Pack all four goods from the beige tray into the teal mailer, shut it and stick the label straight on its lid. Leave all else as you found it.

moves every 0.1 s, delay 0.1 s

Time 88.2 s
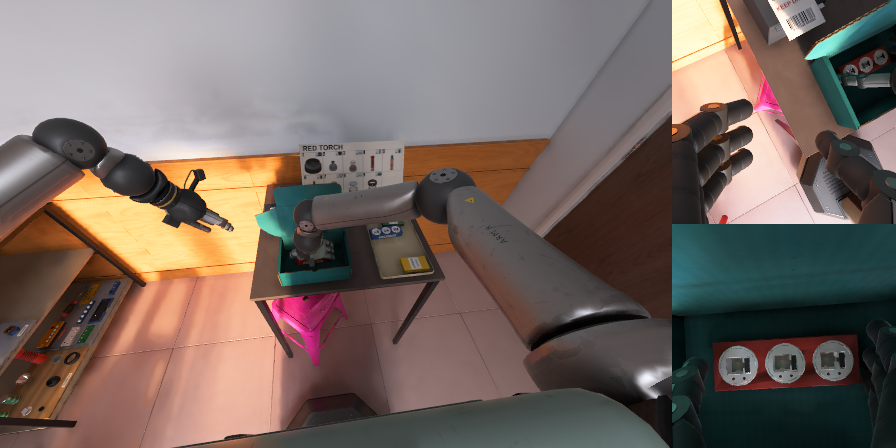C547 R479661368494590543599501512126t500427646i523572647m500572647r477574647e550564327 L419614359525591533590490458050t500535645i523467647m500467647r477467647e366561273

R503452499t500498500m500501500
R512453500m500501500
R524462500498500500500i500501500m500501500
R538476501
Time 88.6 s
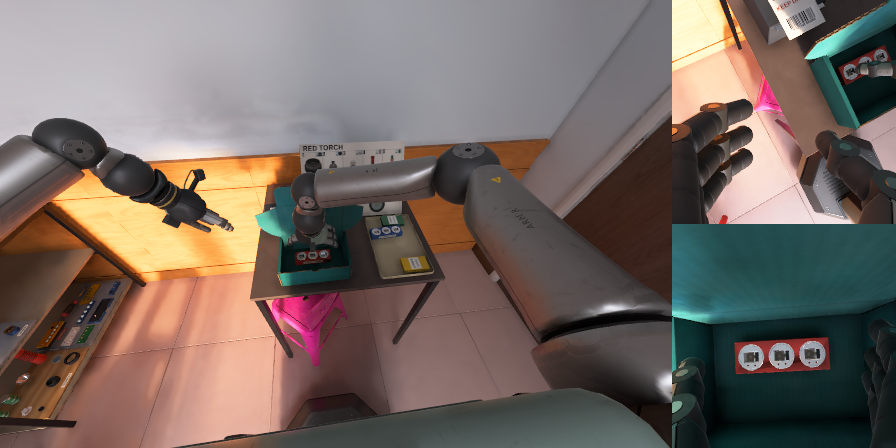C547 R484642369494590543599501512126t500424645i523573647m500573647r477574647e558553328 L419614359525591533590490458050t500535645i523467647m500467647r477467647e366561273

R549487502497500499500
R553493501497499499500
R553494501497499499500
R553494501497500499500
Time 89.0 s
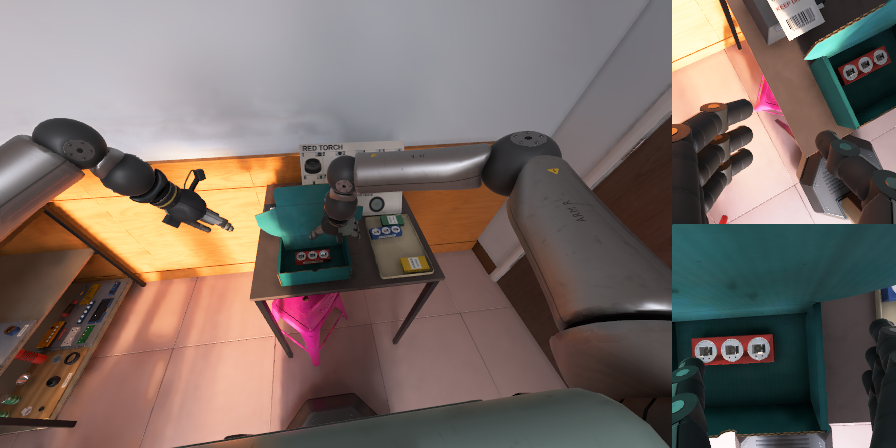C547 R505638369495592539599500512126t500424646i523574647m500574647r477574647e578549326 L419614359525591533590490458050t500535645i523467647m500467647r477467647e366561273

R552493501497500500500
R553493502497499500500
R553494502497499499500
R552494501497500499500
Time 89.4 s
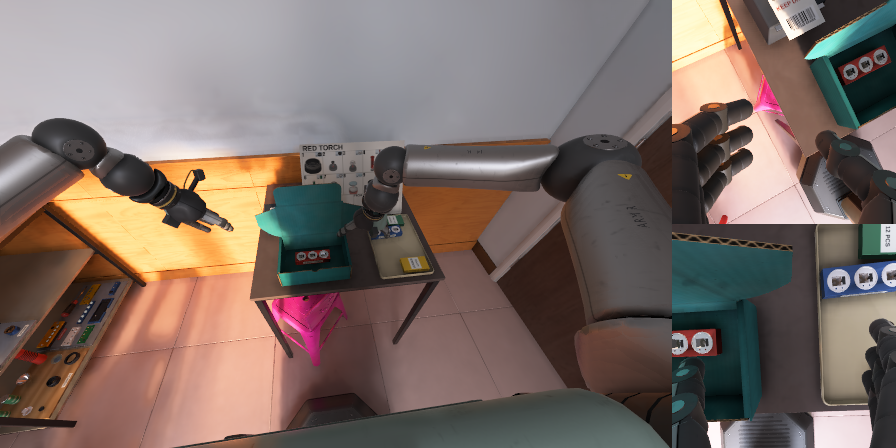C547 R527636370495594535599500513126t500424646i523574647m500574647r477574647e597548319 L419614359525591533590490458050t500535645i523467647m500467647r477467647e366561273

R552494502497500499500e534495480
R549499508496499499500e528498482
R544507514496499499500e518503488
R526519525496499500500
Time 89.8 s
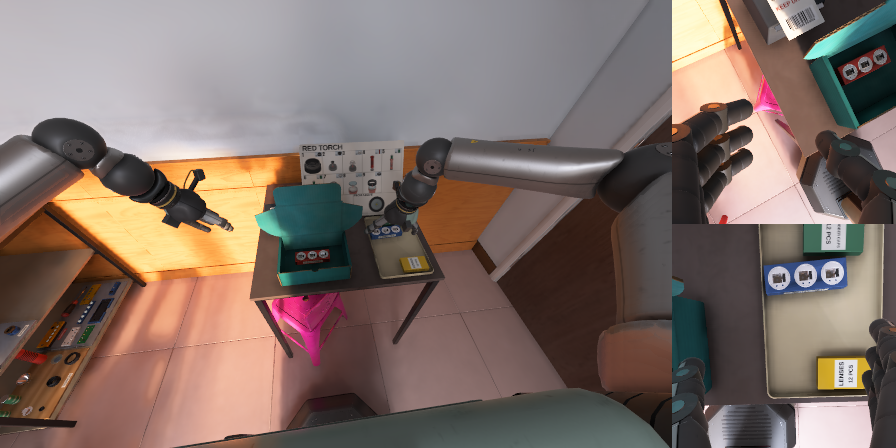C547 R548636374495595530599500514126t500424646i523574647m500574647r477574647e610547311 L419614359525591533590490458050t500535645i523467647m500467647r477467647e365561273

R509529534495499500500
R499535538495499499500
R495534537496500499500
R495530532497500499500
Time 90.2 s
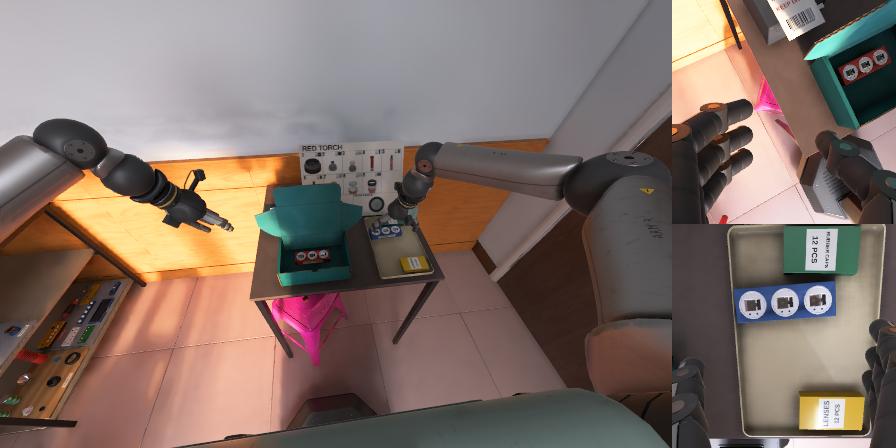C547 R551650389496597523599501516126t500424646i523574647m500574647r477574647e598554318 L419614359525591533590490458050t500535645i523467647m500467647r477467647e366561273

R496524526498500499500
R498512514
R499504504
hold
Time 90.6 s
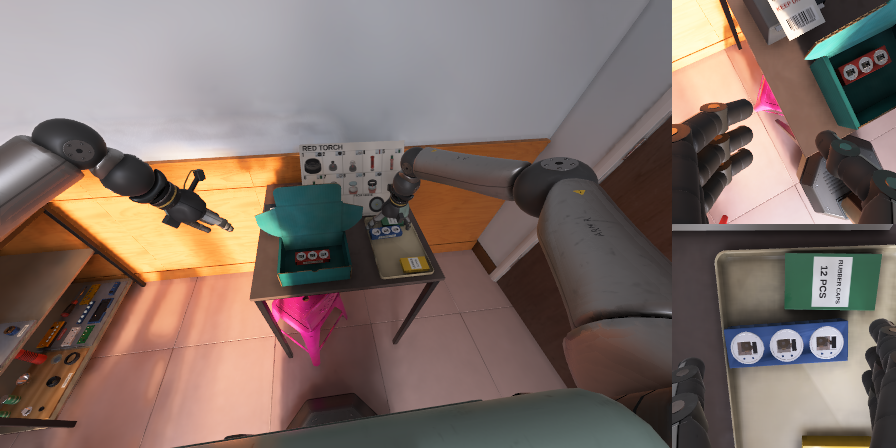C547 R550657397496598521599500516126t500424646i523574647m500574647r477574647e589558322 L419614359525591533590490458050t500535645i523467647m500467647r477467647e366561272

hold
R502506499
R503513500
R503516500
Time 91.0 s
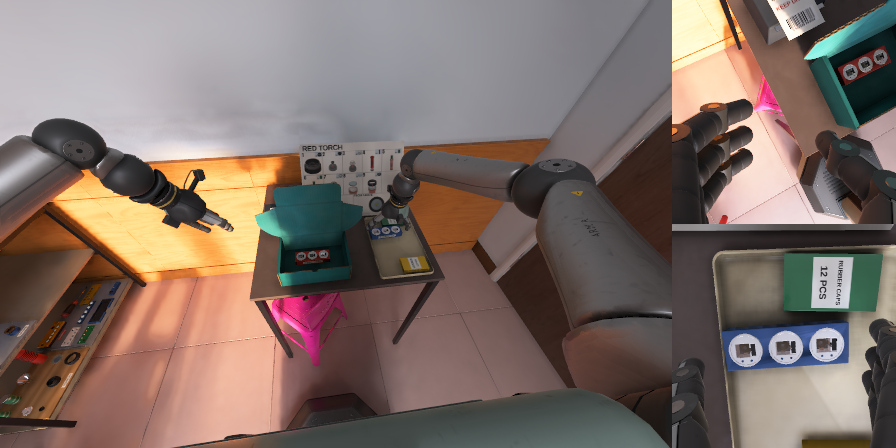C547 R550660397497598521599500516126t500424646i523574647m500574647r477574647e588560323 L419614359525591533590490458050t500535645i523467647m500467647r477467647e366561273

R503514500499500501500
R502511500
R501508499
R501505499
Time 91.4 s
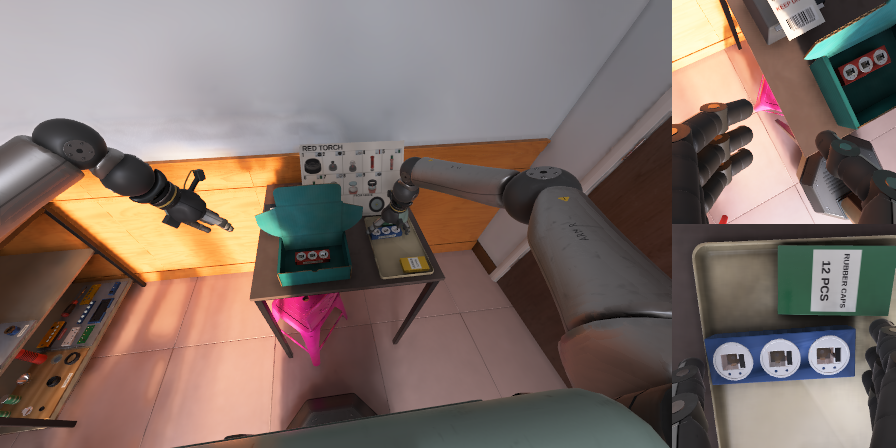C547 R551665397496598520599501516126t500424646i523574647m500574647r477574647e586563323 L419614359525591533590490458050t500535645i523467647m500467647r477467647e365561273

R502502499
R506500500
R510499500t500500499
R511499500
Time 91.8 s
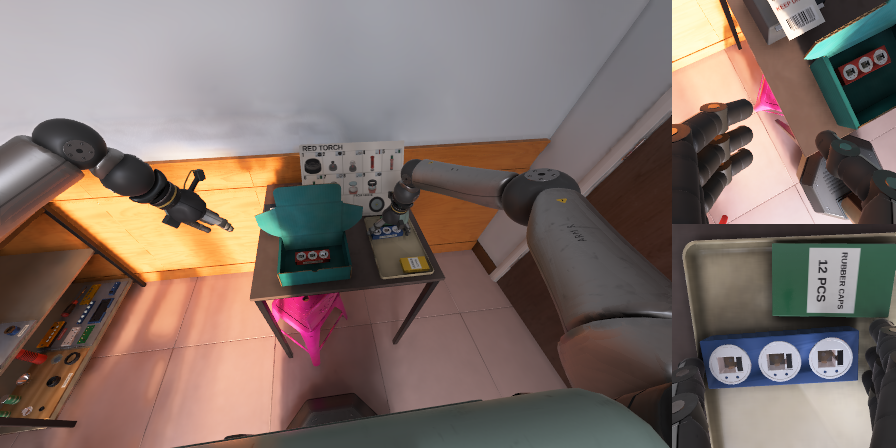C547 R553666398496598520599501516126t500424645i523574647m500574647r477574647e587563322 L419614359525591533590490458050t500535645i523467647m500467647r477467647e366561273

R510500501
R508502501
R505503500
R502504499
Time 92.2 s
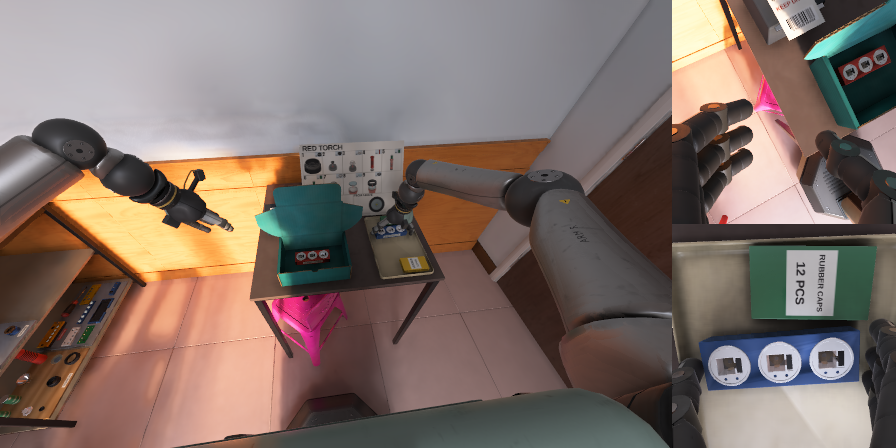C547 R556667398496598520599501516126t500424645i523574647m500574647r477574647e588564322 L419614359525591533590490458050t500535645i523467647m500467647r477467647e365561273

R500504499
hold
R501501498
hold
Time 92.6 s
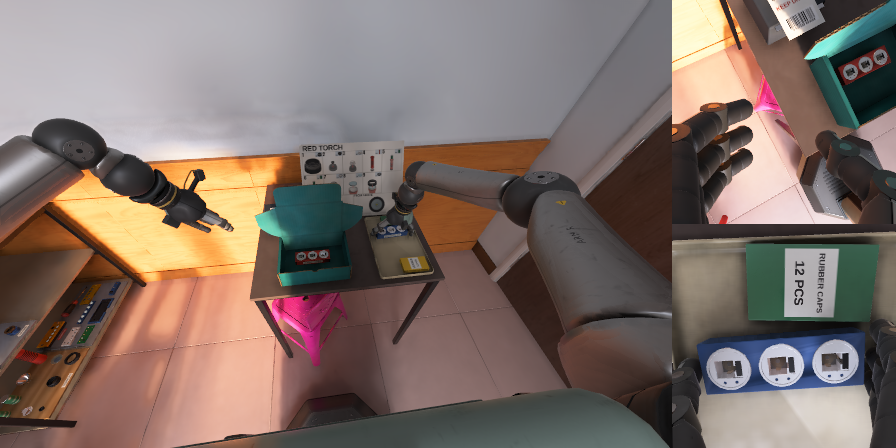C547 R556668398496598520599500516126t500424645i523574647m500574647r477575646e587564322 L419614359525591533590490458050t500535645i523467647m500467647r477467647e366561273

hold
Rt500503500i500498500m500498500r500498500
Rt500506500i500495500m500495500r500494500
hold
Rt500505500i500497499m500496499r500493500
Rt500499500m500501499r500496501
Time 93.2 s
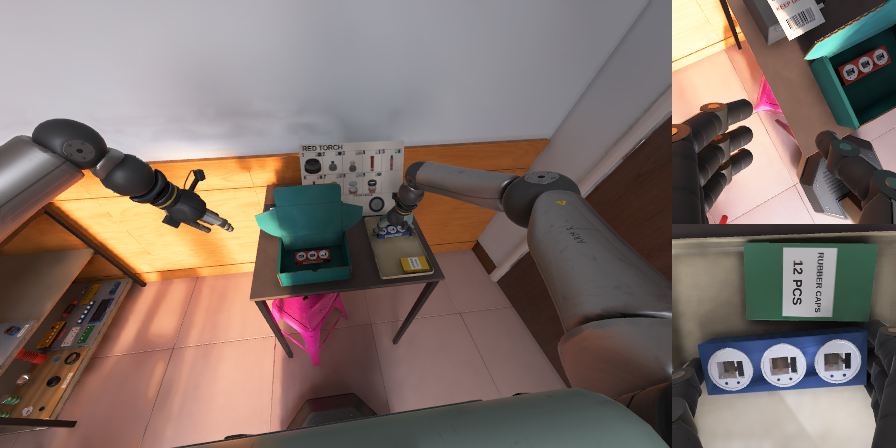C547 R556668398497598520599500516123t500429645i523569647m500569647r477573645e587564322 L419614359525591533590490458050t500535645i523467647m500467647r477467647e366561273

Rt500504502i500499501m500498501r500495502
Rt500508503i500497502m500496502r500494503
Rt500513503i500495502m500494502r500492503
R500498499t500511503i500494502m500494502
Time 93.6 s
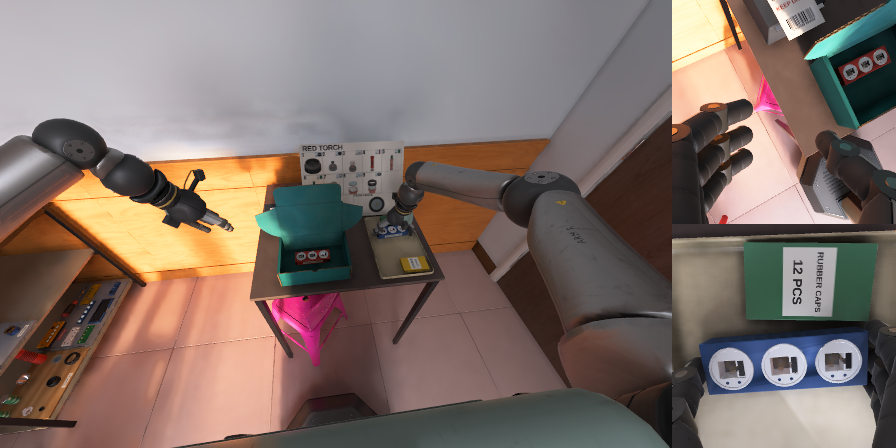C547 R556668398497598520599500516121t500431646i523570647m500570647r477572646e587564322 L419614359525591533590490458050t500535645i523467647m500467647r477467647e366561273

R501486497i500493502m500493502r500491503
R501472494i500492502m500492502
R504464482500500500500r500497501
R505464470
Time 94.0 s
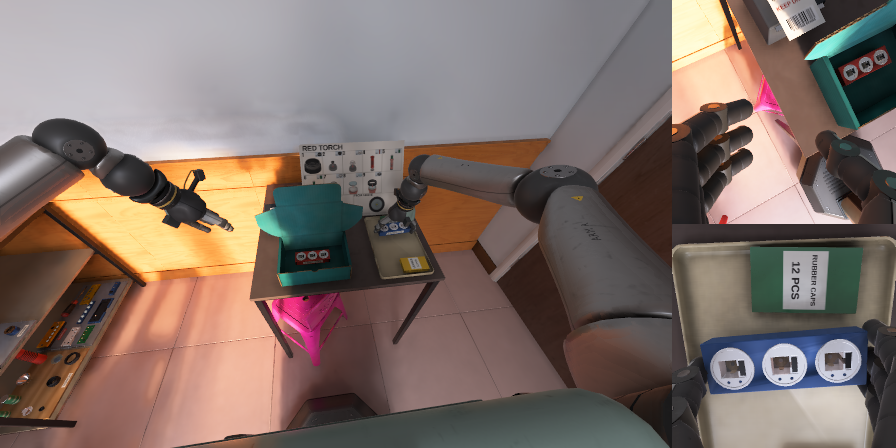C547 R557658395496598520599500516119t500432646i523568647m500568647r477567647e594558320 L419614359525591533590490458050t500535645i523467647m500467647r477467647e366561272

R506468461
R505471456499501500500
R499474455
R491477457498500500500
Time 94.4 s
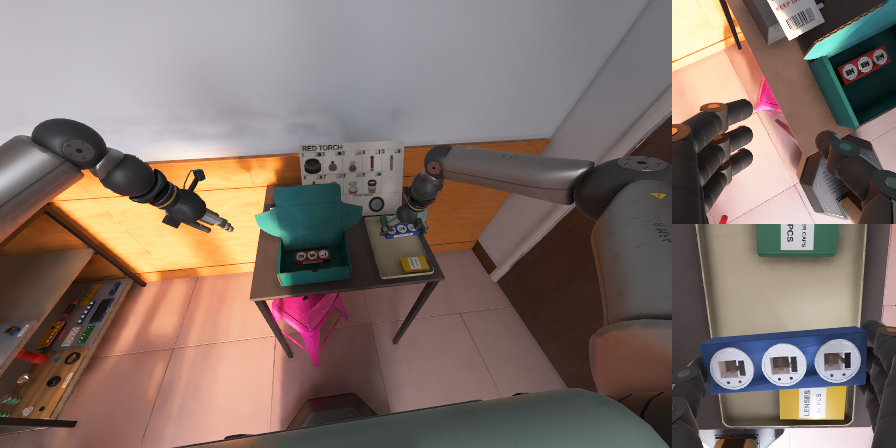C547 R558646377497598520599500515119t500432646i523568647m500568647r477567647e608552312 L419614359525591533590490458050t500535645i523467647m500467647r477467647e365561273

R476482463498500500500e500488499
R463488471498501500500e485493510
R453495481498501499500e472499519
R449500488e465502522
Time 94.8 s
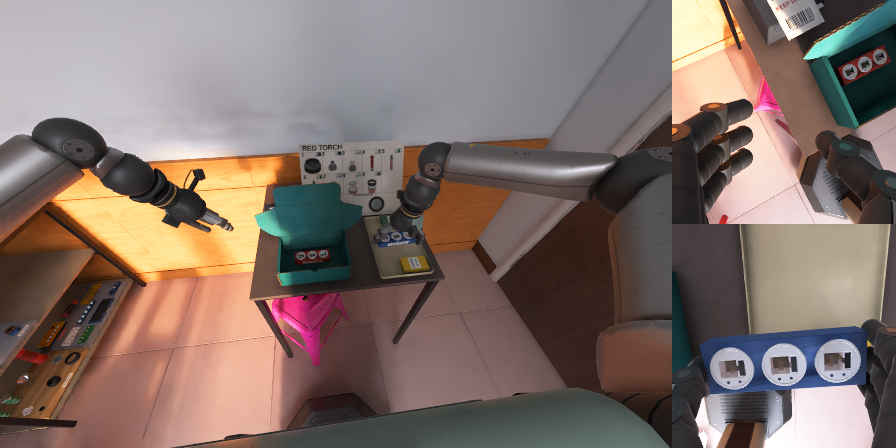C547 R544641365497598517599500514119t500432646i523568647m500568647r477567647e605549314 L419614359525591533590490458050t500535645i523467647m500467647r477467647e365561273

R449503492498500500500t500510502r500499500e460502522
R449503493e458500520
R449502492e454493518
R449502492499501500500e452494516
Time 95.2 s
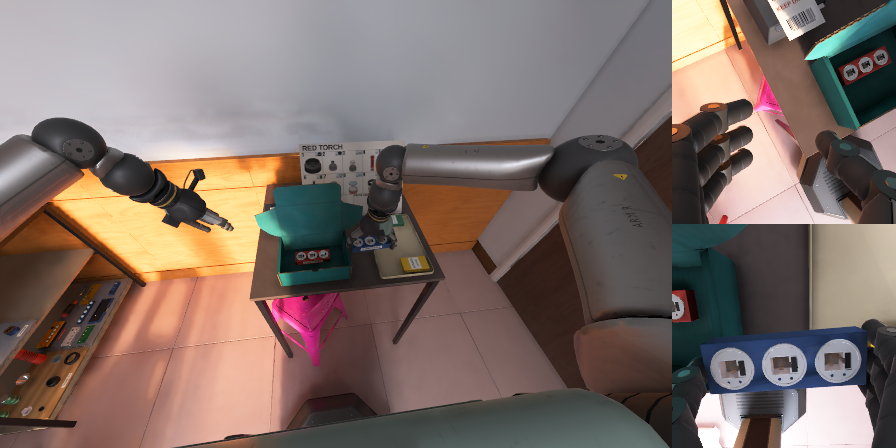C547 R521642362498599515599500514119t500432646i523568647m500568647r477568647e587547323 L419613359525591533590490458050t500535645i523467647m500467647r477467647e366560273

R450501493e453499513
R449503492e453503510
R450503493
R451502493499500500500
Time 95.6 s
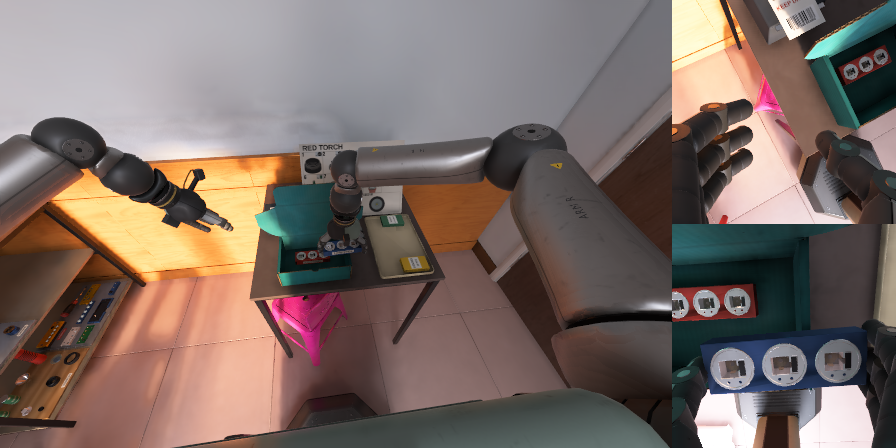C547 R499643359498599515599500513119t500432646i523568647m500568647r477568647e567547327 L419613359525591533590490458050t500535645i523467647m500467647r477467647e366560273

R454502493
R459502493e456501499
R476501495500501501500e474500499
R493499498e489498499
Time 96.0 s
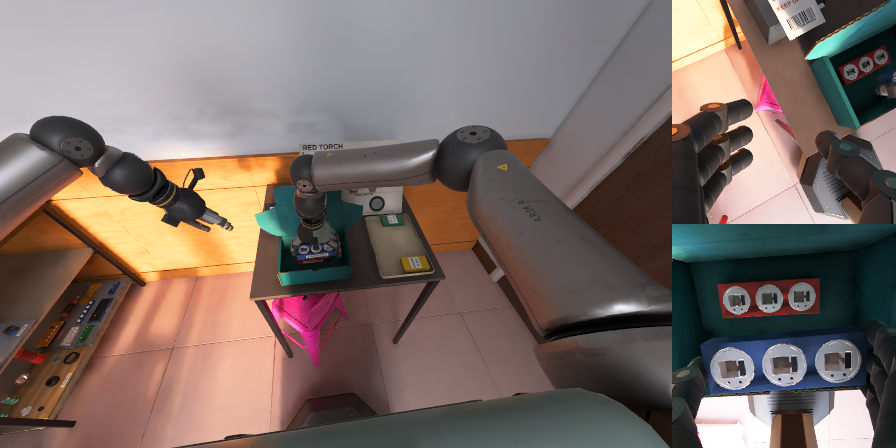C547 R483645357498599513599500512119t500432646i523568647m500568647r477568647e551549328 L419614359525591533590490458050t500535645i523467647m500467647r477467647e366561273

Re499501500
Ri500492502
hold
hold
